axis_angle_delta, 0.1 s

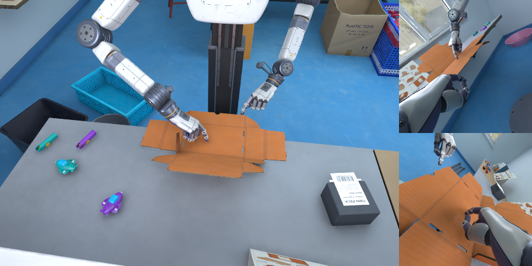R 376 -96 771, 18 3 -98, 0 100 3, 0, tips 32 78 95, 29 111 121, 5 40 64, -10 38 59, -22 38 54. L 126 144 723, 27 -19 -94, -76 56 -33, 0, tips 33 -78 95, 29 -109 121, 5 -40 64, -10 -38 58, -22 -38 54. Base. Camera 1093 57 1608, -67 -11 -74, -14 99 -1

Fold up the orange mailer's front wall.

right position: 0.0 -0.2 -0.6; rotation: -0.99 -0.04 -0.10 1.6; thumb: 0.0 0.0 0.0; index: 0.1 -0.3 0.1; middle: 0.0 0.0 0.0; ring: 0.0 0.0 0.0; little: 0.0 0.0 0.0
left position: 1.0 -4.9 -1.1; rotation: -0.45 -0.50 -0.74 5.8; thumb: 0.0 0.0 0.0; index: 0.0 0.0 0.1; middle: 0.0 0.0 0.0; ring: 0.0 0.0 0.0; little: 0.0 0.0 0.0
base: 0.0 0.0 0.0
